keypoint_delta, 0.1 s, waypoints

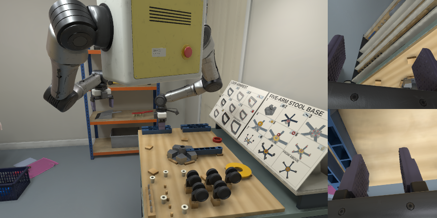R -13 488 1222, 0 100 0, 15 0 -99, 44. L -351 330 1127, 0 100 0, 78 0 62, 94. Base. Camera 1406, 0 29 96, 100 -1 0

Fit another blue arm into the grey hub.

R445510558500499505500501505 L500500500 B500500500
